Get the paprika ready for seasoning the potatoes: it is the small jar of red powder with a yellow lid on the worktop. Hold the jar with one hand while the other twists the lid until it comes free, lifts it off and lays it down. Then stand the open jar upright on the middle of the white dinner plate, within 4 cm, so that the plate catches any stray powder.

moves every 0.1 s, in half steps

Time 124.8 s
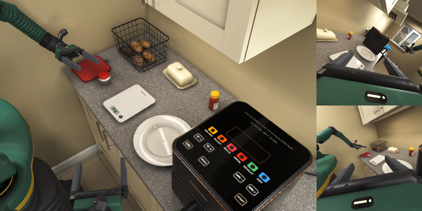C547 R456663350486517598599504513110e421587289 L417686488583517447455465418110e338610485

R498498499 L498498499
B504498498
B513492494
B524484489
R510502498 L510500498 B534478484
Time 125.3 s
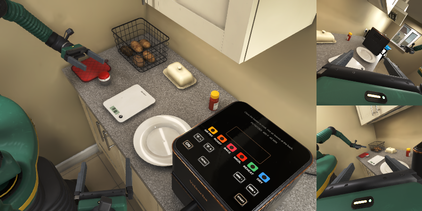C547 R460662349488518598599504511110e426587288 L424686488582516445453465419110e347611485

B543473480
B548469478
B549468477
B546470478
B541474481
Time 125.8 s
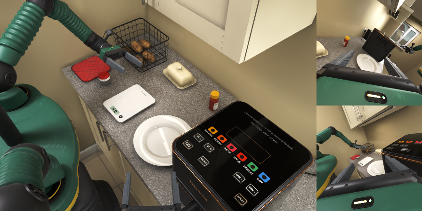C547 R492663340496517598600505503110e449587283 L467686481577517439447465423110e387610486

B533480485
B522487489
B510494495
hold
hold
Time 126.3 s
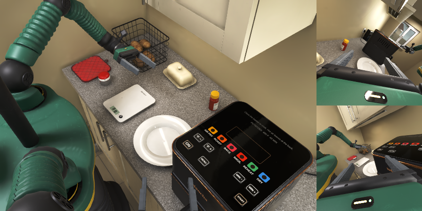C547 R502663336499517599600505500110e458586281 L482686478575517436444465425110e403610486

hold
hold
hold
hold
hold
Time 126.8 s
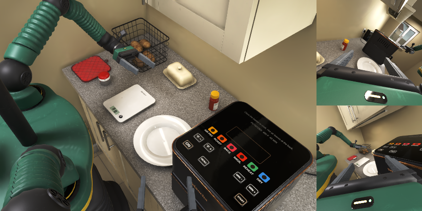C547 R502663336499517599600505500110e459587281 L482686478575517436444465425110e403610486

hold
hold
hold
L507502498502496501500
L519508495504492501495
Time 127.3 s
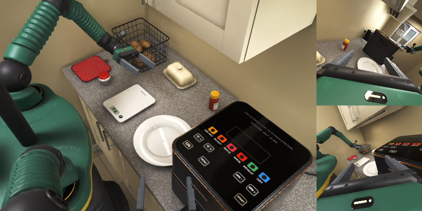C547 R502663336500517599600505500110e459587281 L483686478576518438446465424110e403610486

L538514491510486502500
L554522487514480503490
L568528485518474505500
L575532484518470505496
L577532484519468505500
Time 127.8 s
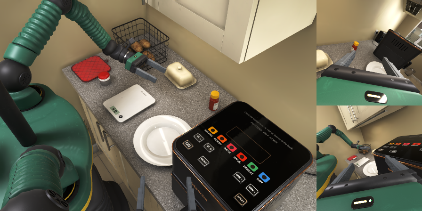C547 R502663336500517599600505500110e459587281 L500694475587527458464475410096e407607483

L577534484519468505495
L577532484519468505500
L574534486519468505495e550510476
L577538484519470507500e564516467
L580542486519470507497e577524457
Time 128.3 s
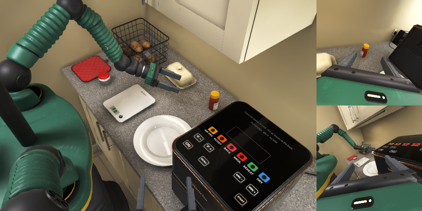C547 R502663336500517599600505500110e459587281 L519703471592535485488488401086e419610477

L582546488518472505500
L578552491514476503500
L570554497509482504500
L562552500507488503500
L545542505
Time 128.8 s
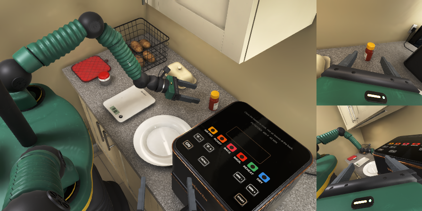C547 R502663336500517599600505500110e459587281 L540718469592539505506499400083e436622466

L530530505
L516516504
L507508503
hold
L500498500
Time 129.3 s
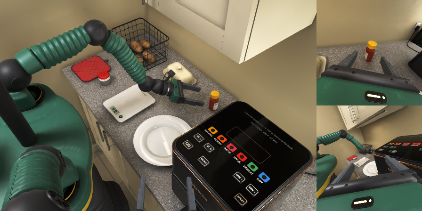C547 R502663336500517599600505500110e458587281 L544722469592539506507500400083e439629464

hold
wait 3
L496496500
L496494500
L495494502
L496494500
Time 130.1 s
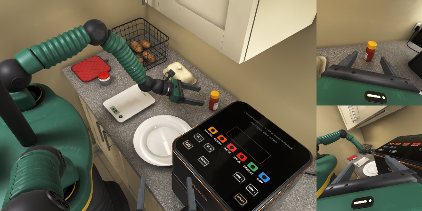C547 R502663336500517599600505500110e459587281 L544722469592539506507500400083e439629464

hold
hold
hold
L508504501
L521512502
L540524502
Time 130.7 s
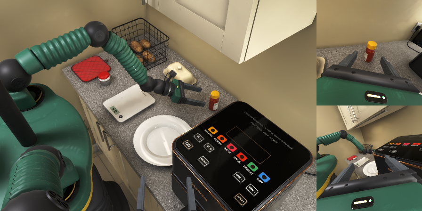C547 R502663336500517599600505500110e459587281 L546723469592539506507500400083e440631464

L559532503501498498492
L567536504
L563534503500500500487
L551526502
L537516504500498500496
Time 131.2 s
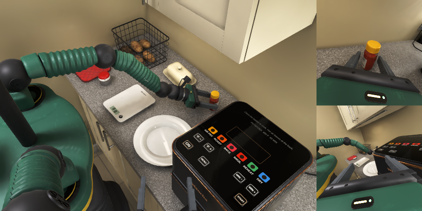C547 R502663336500517599600505500110e458587281 L563732470592539506507500400062e444652456

L522508504
L512502502
hold
hold
hold
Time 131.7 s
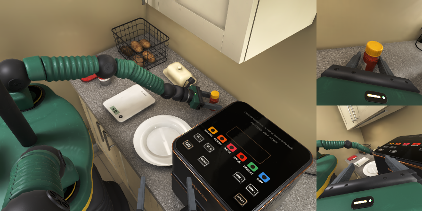C547 R502663336500517599600505500110e458587281 L567734470592539507508500400058e444658452

L496496500500500500460
L496496500500500500460
L497496501500500500460
L497496501501500498460
L496496500501500498490
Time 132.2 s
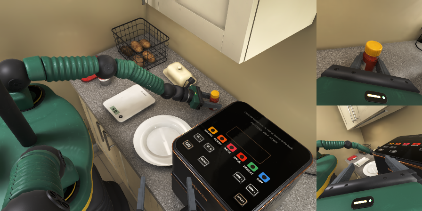C547 R502663336500517599600505500110e458587281 L567734471592539507508500400043e444659452

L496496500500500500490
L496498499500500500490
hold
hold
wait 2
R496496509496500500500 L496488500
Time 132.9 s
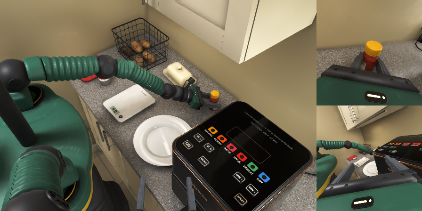C547 R502663336500517599600505500110e459587281 L567734470592539507508500400043e444659452

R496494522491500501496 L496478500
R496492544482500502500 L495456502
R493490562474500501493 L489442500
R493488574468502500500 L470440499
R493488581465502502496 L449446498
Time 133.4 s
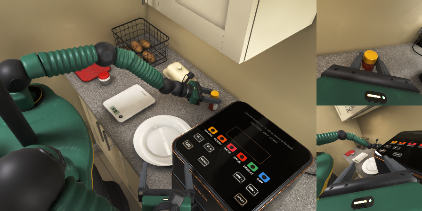C547 R502661348500535594600506498102e456575295 L564724470592539508508500400043e444644456

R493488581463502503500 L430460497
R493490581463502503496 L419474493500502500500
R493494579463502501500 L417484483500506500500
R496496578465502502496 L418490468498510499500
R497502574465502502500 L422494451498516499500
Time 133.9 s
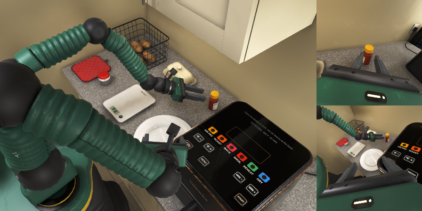C547 R501660370500564577600507495090e445562321 L544718467592539505505500400033e439625463

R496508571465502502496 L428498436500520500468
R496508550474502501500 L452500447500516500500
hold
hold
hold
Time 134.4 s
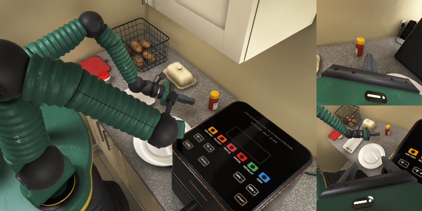C547 R501662380500577564599507492086e440560329 L534718458592539496495500400000e437622465

R499498497500500500500 L507502503500498500540
L515506512500496500540
L529514520500492500540
L541520528500490500540
L548522531500490500540
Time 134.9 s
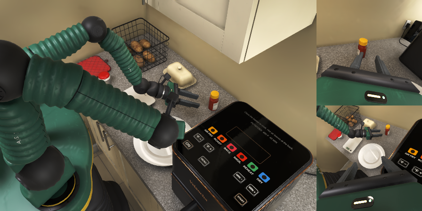C547 R501662380500577564599507492086e440560329 L541722462592539500500500400051e439627464

L550522532500490500531
L553526529500490500500
L559530525500492500494
L563532515500494500500
L562530507500498500486
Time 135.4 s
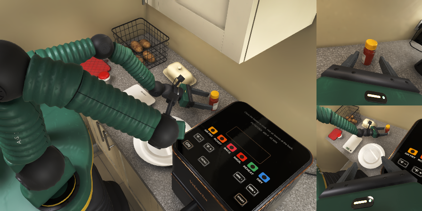C547 R501662380500577564599507492086e440560329 L556730468592539506507500400074e443643458

L548522503
L533514502500498500496
R496496500 L521506502
L510502502
L504498501
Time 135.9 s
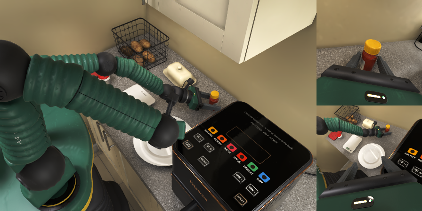C547 R501662380500577564599507492086e440560329 L565734469592539507507500400058e444657452

hold
hold
L496494499500500500460
L496494499500500500460
L496496500500500500460
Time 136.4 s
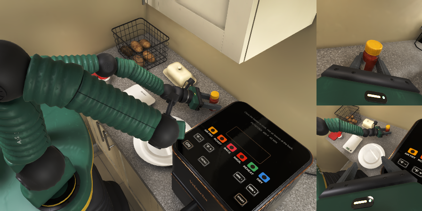C547 R501662380500577564599507492086e440560329 L566734469592539507507500400043e444657452

L496496499500500500490
L496496499500500500490
L496496499500500500490
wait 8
R496498505498500499484 L494486498
R498500512496502500500 L491474496
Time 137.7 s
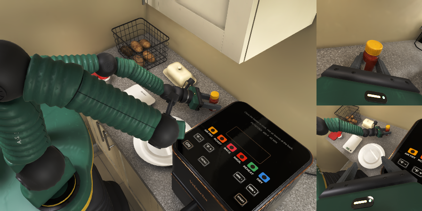C547 R501662380500577564599507492082e440560329 L566734469592540507507500400042e444656452

R498502523491502501500 L485452499
R497502531487504501500 L477436493501502498500
R497506542481504504500 L458432480500506500500
R498510549477506504500 L442442461500510500500
R500516551475506503500 L429466445500516500500
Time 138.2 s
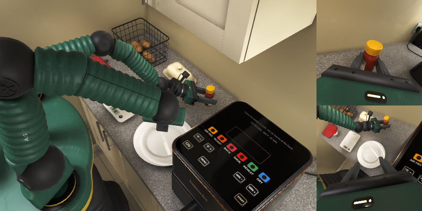C547 R501665390499585552599509488070e442560331 L557721465592539504504500400042e444634458

R500518551476508501500 L423488434500518500500
R500524551476508501500 L420500429500520500500
R501528548476508501500 L419504426500520500500
R501536541476508501500 L419504426498520499500
R501540537474510501500 L419504426498522499500
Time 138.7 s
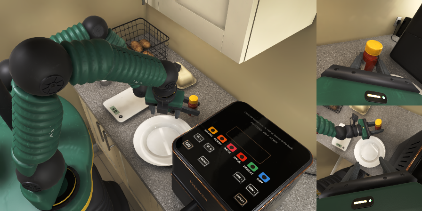C547 R502672403499595532598507480070e454564336 L537721447591540489488500401042e440623462

R499544536474510501500 L420502424501522498500
R498546533475508499500 L419504426500520500500
R499546532477508500500 L417504425498520499500
R497544529478508500500 L418504428498520499500
R498536523481508499500e519532563 L422502429500520500500
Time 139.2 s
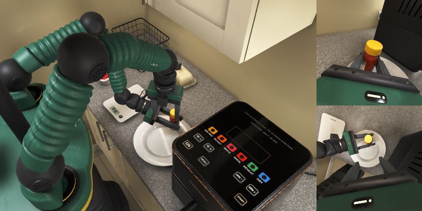C547 R502685412499600510596503472070e466572352 L516722428588540474471500404042e438621463

R500526517485506499500e506524558 L431502435500518500500
R499518513490504498500e501518543 L444500446498514499500
R497512507494502500500e500516532 L457500460498510499500
R498506506496500499500e498510521 L473500475500508500500
R499502504498500499500e498506516 L484498485
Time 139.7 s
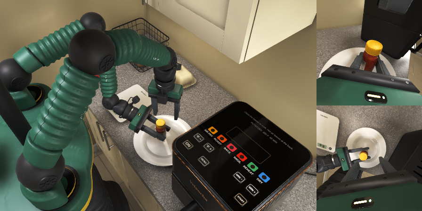C547 R502691415500600501595501469070e466577362 L503723417585539464461500408042e438622463

hold
hold
hold
hold
L499498497
R498494495
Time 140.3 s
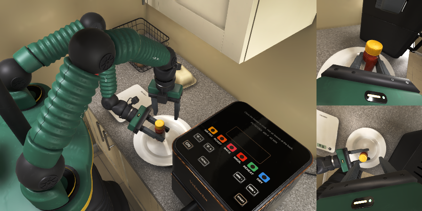C547 R503691416500600500595500469070e466577363 L502724416584540463460500408042e438622463

R496494494
L499496497
hold
hold
R493506502
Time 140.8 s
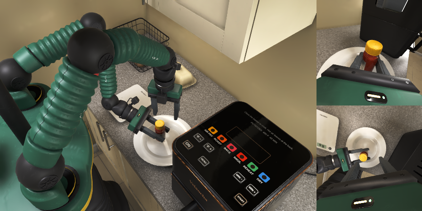C547 R502691415500600500595500469070e465576363 L502724416584540463460500408042e438622463

R485516505
R475534510e492514531
R470548512500500500493e485518546
R474554512e489522545
R483552506500500500495e496524539
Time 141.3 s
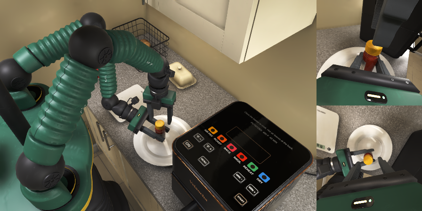C547 R497701418500600500595500468063e463580370 L502724416584540463460500408042e438622463

R491544501e498522533
R496534499501500498500e498518527
R499522497e499514519
R499510497e498510512
R499502497
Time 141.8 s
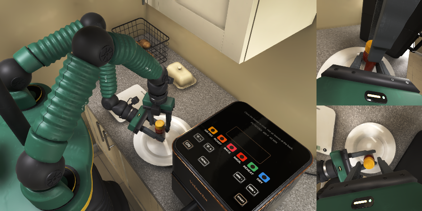C547 R496710419500600500595500468059e462584377 L502724416584540463460500408042e438622463

hold
hold
R499498497500500500460
R499498497500500500460
R499498497500500500460
R499496497500500500460
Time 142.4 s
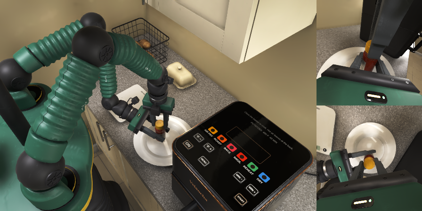C547 R496710419500600500595500468038e462584377 L502724416584540463460500408042e438622463

R499496497
hold
hold
R499496497500482500500
R499496497500460500500
R497498497500432500500
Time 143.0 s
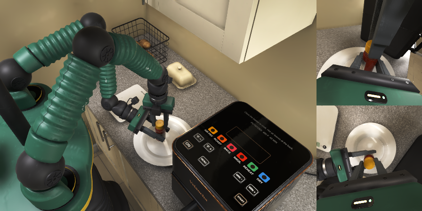C547 R496710419500600500598500479038e463584376 L502724416585540465462500407042e439622463

R499496497500412500500
R499496497500398500500
R499496497500390500500
R499496497500388500500e533508476 L498496499501502498500
R499496497500388500500
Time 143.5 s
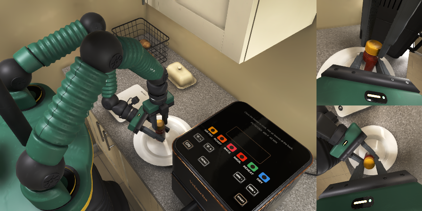C547 R496710419500600500576500565038e469584371 L502724416584540463460500408042e438622463

R500496496500388500500
R500496496500388500500 L499496497
R499496497498388499500
R499496497498388499500
R499496497498388499500e535518477
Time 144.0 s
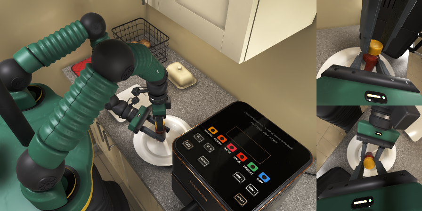C547 R496710419500600500493500600038e475586366 L502724416584539463460500408042e438622463

R499496497498388499500
R501496498499388502500
R501496498499388502500
R499496497498388499500
R498496499499388497500
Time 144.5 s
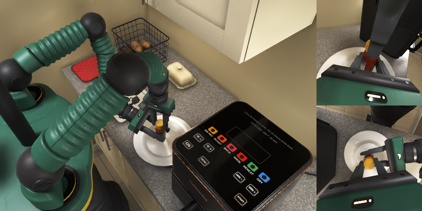C547 R496709418500600500407500536038e483590359 L503723416584539463460500408042e438622463

R498496499500388500500e529524481 L496498499
R498496499500388500500
R499496497500388500500
R499496497500388500500e524526481
R498496499501388498500
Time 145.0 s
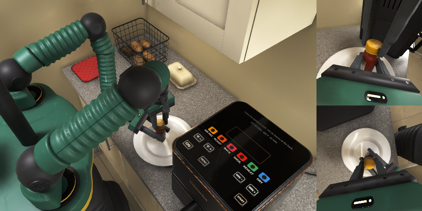C547 R496709418499600500421500439038e489596354 L502724416584539463460500408042e438622463

R498496499501388498500
R496494499500388500500e521528484
R498492499500388500500
R498492499500388500500
R497494497500396500500e518526487
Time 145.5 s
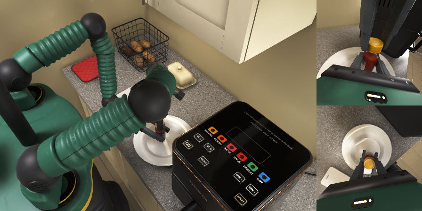C547 R496708419500600500511500401038e494602350 L502724416584539463460500409042e438622463

R497494497500434500500
R496492499500474500500
hold
R498496499
hold
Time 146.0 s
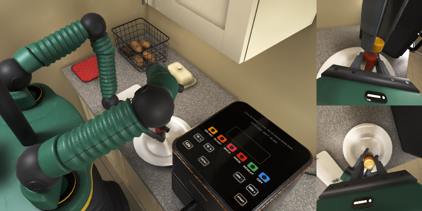C547 R496708419500600500540500408038e495604349 L502724416584539463460500409042e438622463

hold
R499484497
R499470497
R509454499500504500500
R525450503500508500500
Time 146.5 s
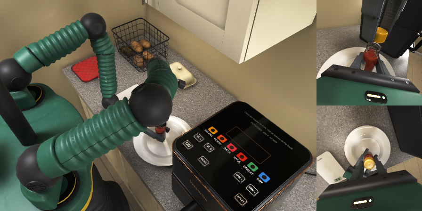C547 R498701419500600500538500408038e494601347 L502724416584539463460500409042e438622463

R555480508500516500500
R579518511500524500500
R593540514501526498500e520556521
R598544514501526496500e519562524
R594546512501526498500
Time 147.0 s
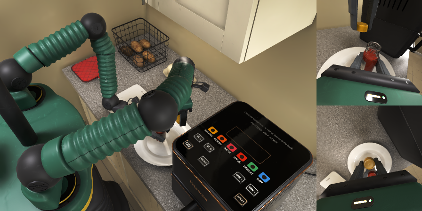C547 R520707422499600500518500402038e497610351 L503724416584539463460500408042e438622463

R587546512501526498500
R581552512501522496500
R573560511501518496500
R561568508501512496500
R547574507501508496500
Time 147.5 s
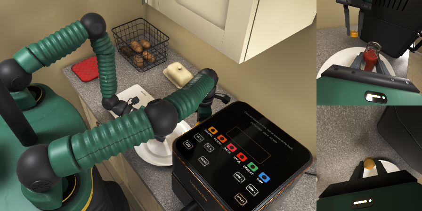C547 R539723425499600500502500400038e498629361 L502724416584539463460500408042e438622463

R535578505
R526576504
R515564501
R504548500
R499530497
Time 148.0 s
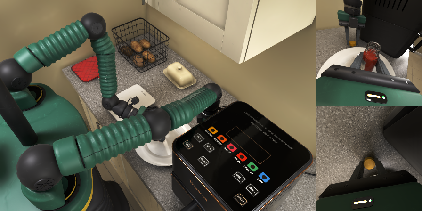C547 R545741426500600500501500400038e494646370 L502724416584539463460500409042e438622463

R496516499501500498514
hold
R496498499500500500500
hold
hold
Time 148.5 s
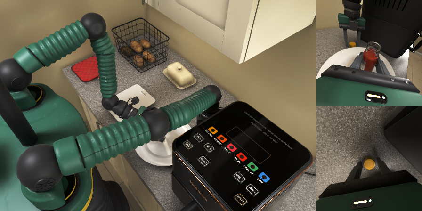C547 R545742426500600500501500400052e493648372 L502724416584539463460500409042e438622463

hold
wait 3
R493496497
hold
hold
hold
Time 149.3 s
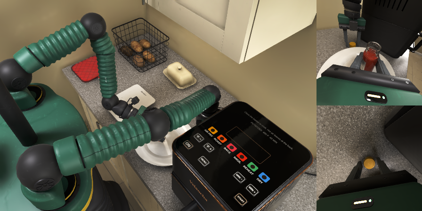C547 R544742426500600500501500400052e493648371 L502724416584539463460500409042e438622463

R497482497 L500498500
R497466497 L500502500
R497440497501500498500 L502506501
R495422496504500495505e526438461 L502510501
R492416493509500486500 L503512503
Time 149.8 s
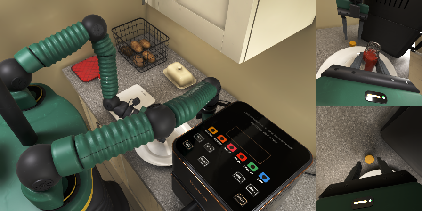C547 R544730426503600502501502400057e497638366 L503726416584539463459500409042e439624463

R489420489516500480506 L505514504
R484428485520500476500 L506516502
R483436487523500473504 L504516501
R482442487523500473500 L503514503
R481446488523500474503e480424456 L501512503
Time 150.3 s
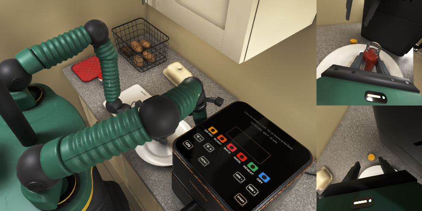C547 R541712423528594521503521402070e498610347 L505731417584539463460500409042e439629464

R484456492516500480500e481444471 L499508502
R488468493512498485500e484460485 L497506501
R491480495507498492500e488474493 L498506499
R493488497504500495500e493488497 L498504499
R496492499e498496499
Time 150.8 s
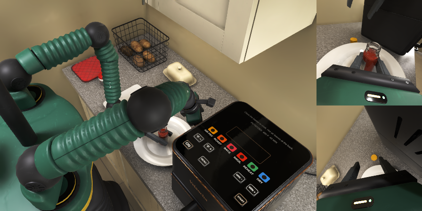C547 R539706421537588529507529405070e494599342 L505733417584539463460500409042e440631463

hold
hold
hold
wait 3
R499498502
hold
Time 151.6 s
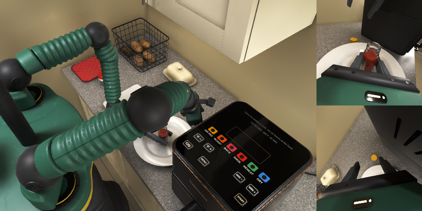C547 R539706422537588529506529404070e494599342 L505733417584539463460500409042e440631464

hold
hold
L498496499
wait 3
L498496499500500500526
hold
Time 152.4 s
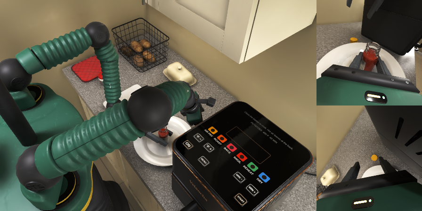C547 R539706422537588529506529404070e494599342 L505733417584539463460500409054e440631463

hold
hold
L496498500
L488492504
L475484510500500500507
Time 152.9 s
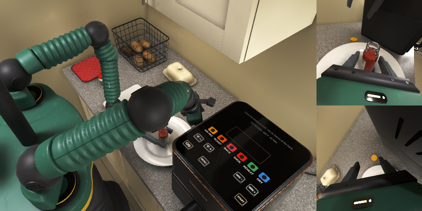C547 R539706422537588529506529404070e494599342 L504732418584540463460500409068e439630464

L456470520
L441460525500500500511
L436448527502500505500
L436438527506500513500
L445432522510502523500
